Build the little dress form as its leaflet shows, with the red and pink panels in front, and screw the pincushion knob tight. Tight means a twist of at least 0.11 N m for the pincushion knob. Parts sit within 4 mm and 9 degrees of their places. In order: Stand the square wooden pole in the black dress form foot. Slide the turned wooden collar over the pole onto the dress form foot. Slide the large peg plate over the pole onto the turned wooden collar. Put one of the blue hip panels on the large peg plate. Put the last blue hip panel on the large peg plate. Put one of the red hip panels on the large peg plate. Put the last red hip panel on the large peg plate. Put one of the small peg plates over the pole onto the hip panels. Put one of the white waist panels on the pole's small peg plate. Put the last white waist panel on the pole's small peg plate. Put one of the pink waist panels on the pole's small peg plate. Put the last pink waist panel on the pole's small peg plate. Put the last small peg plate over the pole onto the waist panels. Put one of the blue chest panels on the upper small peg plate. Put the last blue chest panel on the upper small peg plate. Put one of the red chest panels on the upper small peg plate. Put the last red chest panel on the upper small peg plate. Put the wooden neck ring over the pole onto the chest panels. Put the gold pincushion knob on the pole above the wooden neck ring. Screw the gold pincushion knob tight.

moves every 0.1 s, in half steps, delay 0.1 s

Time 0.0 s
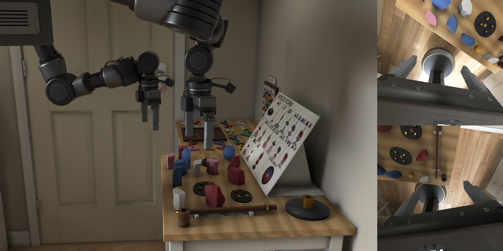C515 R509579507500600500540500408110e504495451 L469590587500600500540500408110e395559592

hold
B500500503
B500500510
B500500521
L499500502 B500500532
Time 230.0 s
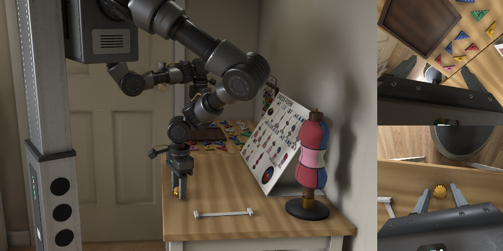C515 R496637547500600500460500592049e540535509 L515605685500600500553500415110e443565661

hold
hold
hold
hold
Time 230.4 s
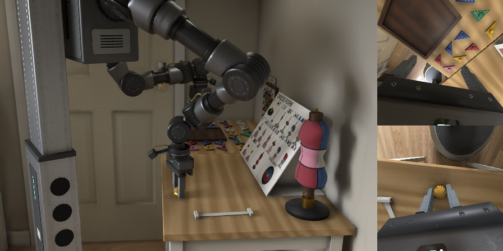C515 R496637547500600500460500592030e540535509 L515605685500600500553500415110e443565661

R500500500500500500492
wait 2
R500482500
R504460500500502500500
R528436495500508500500e526450492
R554424487500514500500e531426477
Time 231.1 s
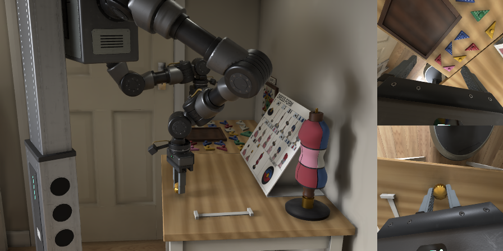C515 R496632547500600500461500592030e541533509 L515605685500600500553500415110e443565661

R576420482500520500500
R584424479498524499500
R589426479498526499500
R589426479500526500500
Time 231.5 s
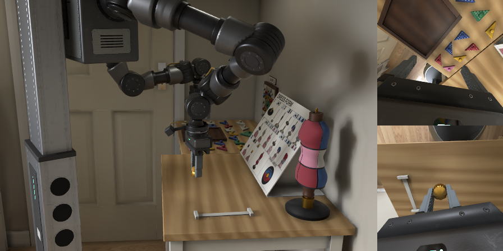C515 R512616543500600500475500597030e546517501 L515605685500600500553500415110e443565661

R589428479499524502500
R591426478500524500500
R591426478498524499500
R589426479498524499500
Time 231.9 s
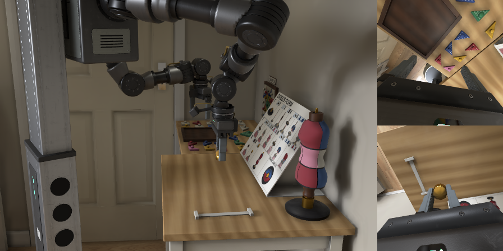C515 R532599538500600501494499600030e544498486 L515605685500600500553500415110e443565661

R589428479498524499500
R591426480500526500500
R591426480500526500500
R591424480500526500500e495462487
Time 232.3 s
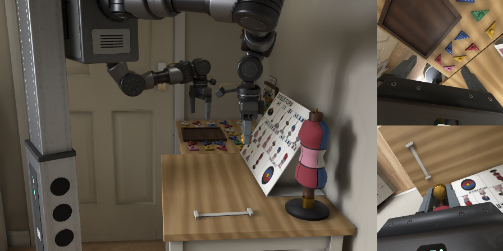C515 R551584534500600501512499599030e540489480 L515605685500600500553500415110e443565661

R589428479498524499500e497466497
R590426482498524499500e503462503
R588426481500524500500e506452511
R590426482500524500500e511450520
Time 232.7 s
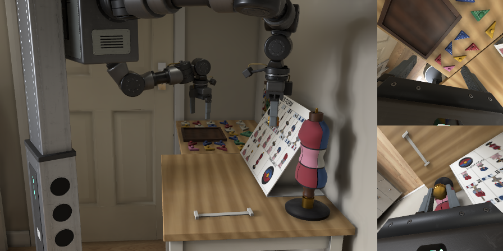C515 R566571530500600501527500596030e540484479 L515605685500600500553500415110e443565661

R582432480498522499500e513452526
R572442482498520499500e512458527
R554454487498516499500
R535470492498510499500
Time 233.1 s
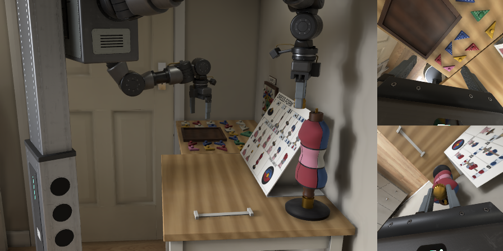C515 R582558526500600501541500591030e542474483 L515605685500600500553500415110e443565661

R520484496498506499500
R510492498
hold
hold
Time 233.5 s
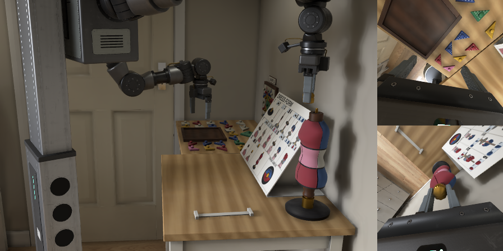C515 R586555525500600500545500589030e543472486 L515605685500600500553500415110e443565661

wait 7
R513502495
R525508489
R530510487
R525510489501500498500
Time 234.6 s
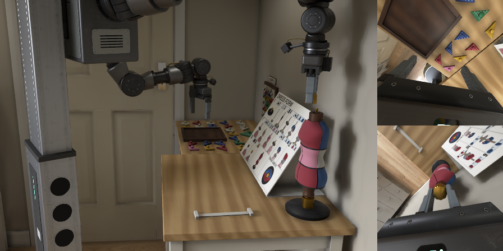C515 R588555524500600500545500589030e544472487 L515605685500600500553500415110e443565661

R516506494
R505506498
R499506502500500500500
R497506501
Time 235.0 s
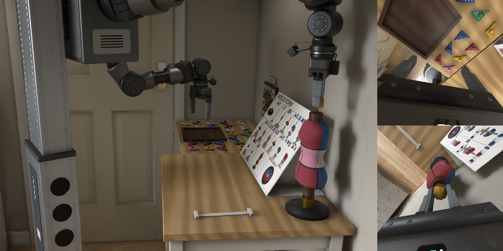C515 R592557523500600500545500589030e544473488 L515605685500600500553500415110e443565661

R499506502
R500506500
R500504500
hold
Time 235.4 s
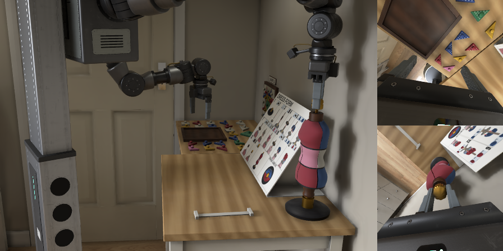C515 R592559523500600500545500589030e545473489 L515605685500600500553500415110e443565661

hold
R499502502
R500506500500504500500
R500506500500524500500
R498502499500550500500
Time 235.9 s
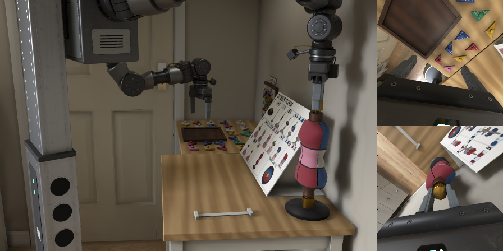C515 R592559523500600500545500589030e545474489 L515605685500600500553500415110e443565661

R498500499500580500500
R498500499500600500500e499504497
R500500500500610500500e501496503
R499500502500612500500e502492505
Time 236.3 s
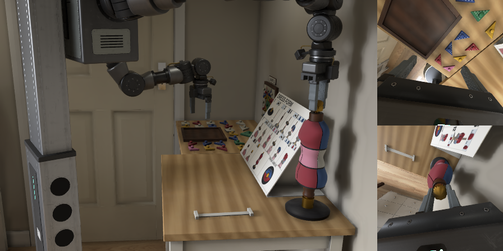C515 R592560523500600500583500556030e545475488 L515605685500600500553500415110e443565661

R499500502500612500500
R497500501500612500500
R498500499502614501500e500498500
R500500500502612501500
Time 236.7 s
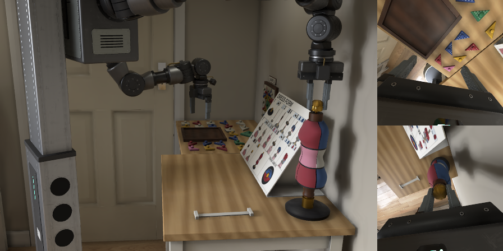C515 R592560523500600500598500482030e545475488 L515605685500600500553500415110e443565661

R499500502500612500500
R499500502500612500500e500500500
R499500502502614501500e498492499
R499500502502614501500
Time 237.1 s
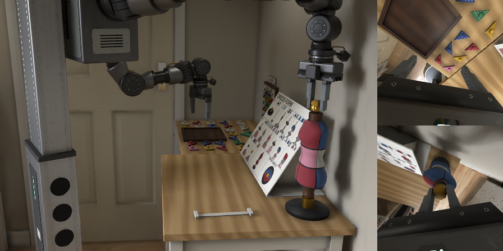C515 R592560523500600500548500412030e545474489 L515605685500600500553500415110e443565661

R499500502502614501500
R500500500502610501500
R500500500502594501500
R499500502502572501500e500500500
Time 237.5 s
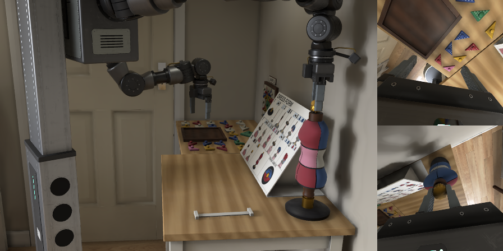C515 R592560523500600500482500402030e545476488 L515605685500600500553500415110e443565661

R499500502500540500500
hold
hold
R500500500502500501500
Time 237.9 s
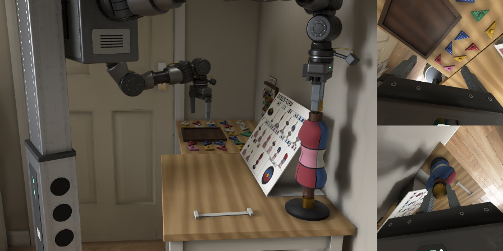C515 R592560523500600500450500413030e545476489 L515605685500600500553500415110e443565661

hold
hold
R499500502500500500515
R499500502500500500510
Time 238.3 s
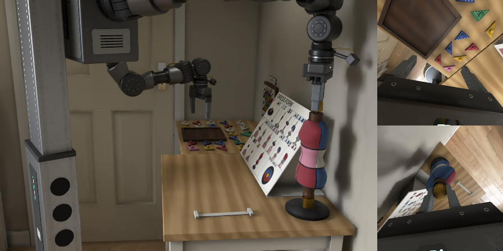C515 R592560523500600500450500413030e545476488 L515605685500600500553500415110e443565661

hold
hold
hold
hold
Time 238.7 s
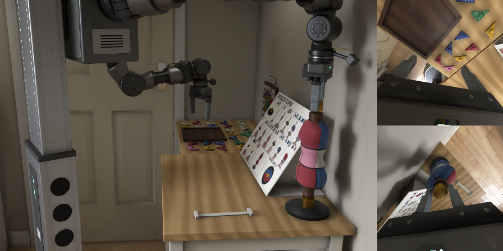C515 R592560523500600500450500413040e545476489 L515605685500600500553500415110e443565661

hold
hold
R500500500500478500500
R500500500500450500500
R500500500500420500500
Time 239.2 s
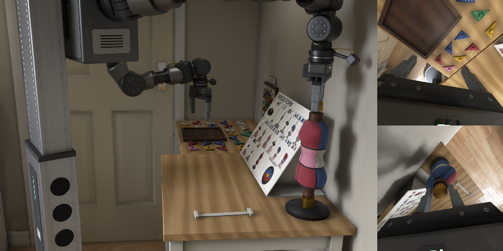C515 R592560523500600500464500407040e545476489 L515605685500600500553500415110e443565661

R500498500500402500500
R498498499500392500500e498488499
R498500499500390500500
R499500502500390500500
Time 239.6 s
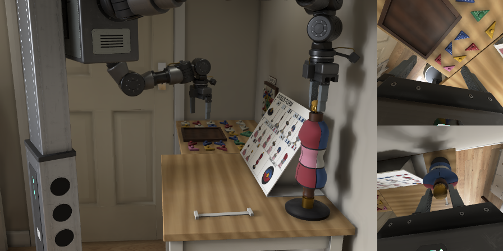C515 R592560523500600500526500403040e545475489 L515605685500600500553500415110e443565661

R499500502500390500500
R500500500500388500500e499490502
R498500499500390500500
R500498500501390498500e497484501
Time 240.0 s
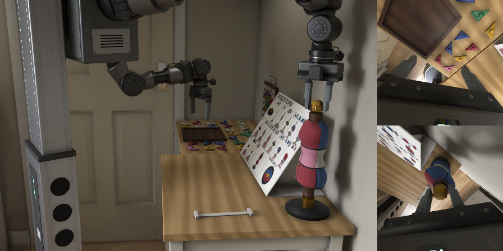C515 R592560523500600500586500449040e545473489 L515605685500600500553500415110e443565661

R500500500501388498500
R500498500500390500500
R500500500500390500500
R500498500500390500500
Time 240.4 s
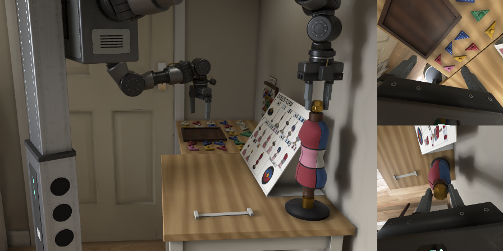C515 R592560523500600500597500524040e545471490 L515605685500600500553500415110e443565661

R500500500500392500500
R500500500501408498500
R500500500501432498500
R498498499500462500500
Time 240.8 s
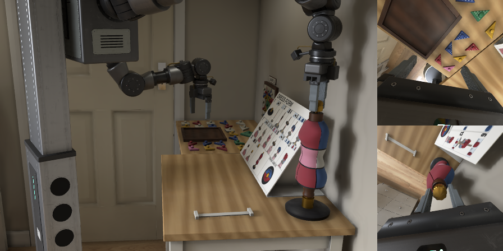C515 R592560523500600501560500580040e545469490 L515605685500600500553500415110e443565661

R500498500500484500500
R500500500
hold
hold
hold
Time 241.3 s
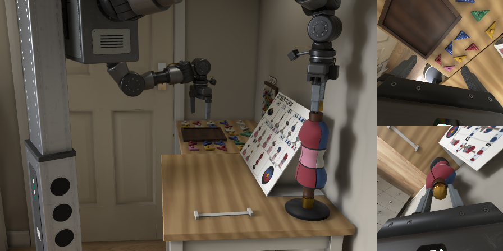C515 R592560523500600501550500587040e545469490 L515605685500600500553500415110e443565661

R500500500500500500487
hold
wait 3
R497498501500500500496
hold
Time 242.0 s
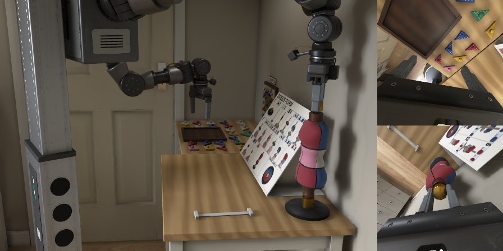C515 R592560523500600501550500587030e545469490 L515605685500600500553500415110e443565661

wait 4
R499498502
hold
hold
hold
R497498501500528500500
R497498501500558500500
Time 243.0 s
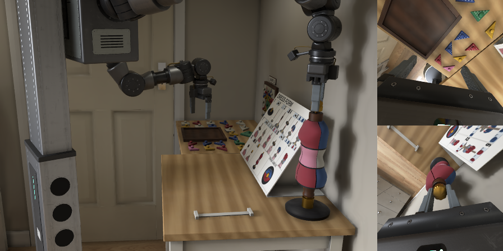C515 R592560523500600500550500587030e545469490 L515605685500600500553500415110e443565661

R497498501500588500500
R500498500500610500500
R500498500500622500500
R500498500500624500500e501508498
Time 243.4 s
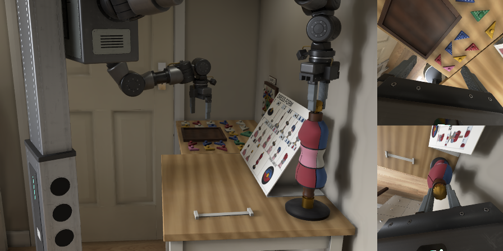C515 R592560523500600500588500547030e545472489 L515605685500600500553500415110e443565661

R497498501502624501500
R497498501502626501500
R497498501502626501500
R499498502501626503500e503508503
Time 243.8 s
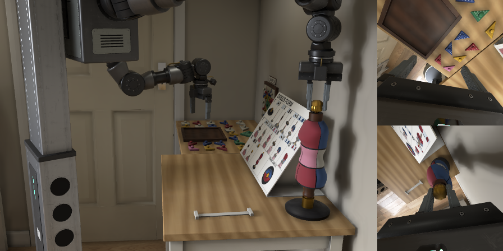C515 R592560523501600500593499463030e545474488 L515605685500600500553500415110e443565661

R499498502501624503500e501498503
R499498502501624503500e502494505
R497498501500624500500
R497498501500620500500
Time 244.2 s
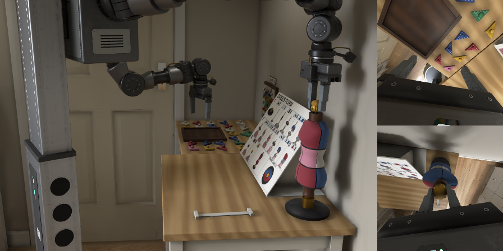C515 R592560523500600500531500405030e545475489 L515605685500600500553500415110e443565661

R498498499502602501500e499504497
R500498500502578501500
R499498502500546500500
hold
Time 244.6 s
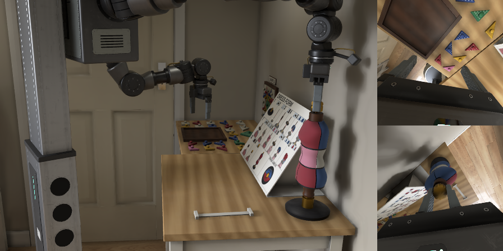C515 R592560523500600500461500408030e545475488 L515605685500600500553500415110e443565661

hold
hold
R498498499502500501515
R498498499502500501510
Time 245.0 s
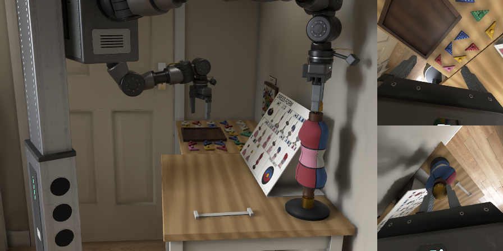C515 R592560523500600500454500411030e545476488 L515605685500600500553500415110e443565661

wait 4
R500500500
hold
R500500500
hold
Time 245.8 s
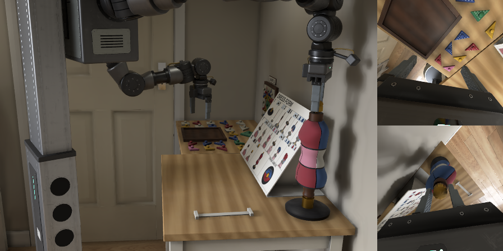C515 R592560523500600501454500411040e545476488 L515605685500600500553500415110e443565661

hold
R500500500498476499500
R500500500498450499500
R500500500500420500500
R499500502500402500500
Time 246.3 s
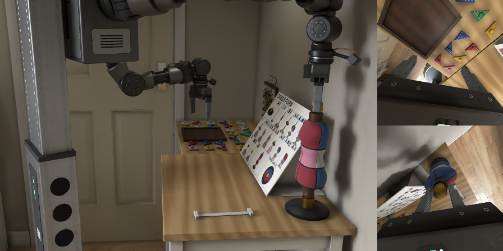C515 R592560523500600500475500403040e545476488 L515605685500600500553500415110e443565661

R500500500500392500500e499488502
R500500500500390500500
R500498500500390500500
R497500501500388500500e499488502
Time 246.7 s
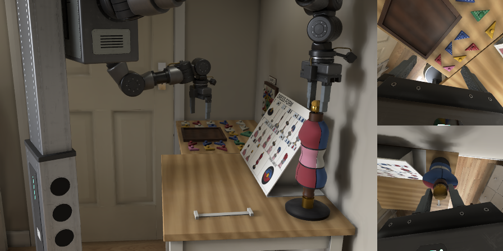C515 R592560523500600500556500417040e545474489 L515605685500600500553500415110e443565661

R499500502500390500500
R500500500500390500500
R500498500501390498500
R500498500501390498500e499488502
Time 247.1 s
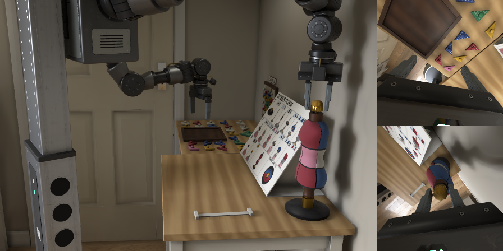C515 R592560523500600500596500471040e545472490 L515605685500600500553500415110e443565661

R498500499500390500500
R498500499500388500500
R500500500500390500500
R500498500498392499500
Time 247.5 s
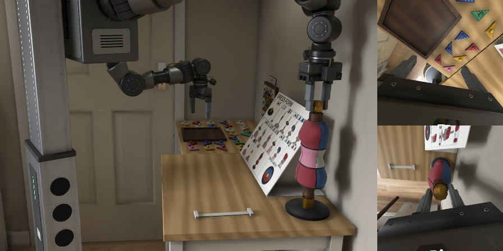C515 R592560523500600501589500546040e545470490 L515605685500600500553500415110e443565661

R500500500498408499500e499504497
R500500500501430498500
R500500500500462500500
hold
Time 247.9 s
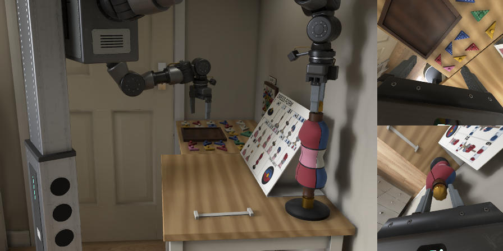C515 R592560523500600500548500588040e545470490 L515605685500600500553500415110e443565661

R499498502500498500500
hold
R500500500
R500500500500500500487
hold
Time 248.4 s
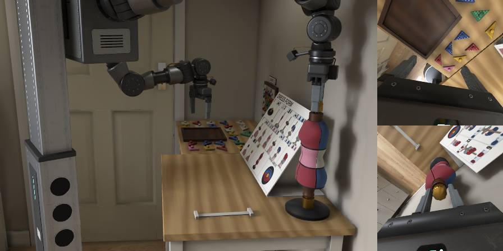C515 R592560523500600500546500589040e545470490 L515605685500600500553500415110e443565661

hold
hold
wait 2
R498500499500500500496
hold
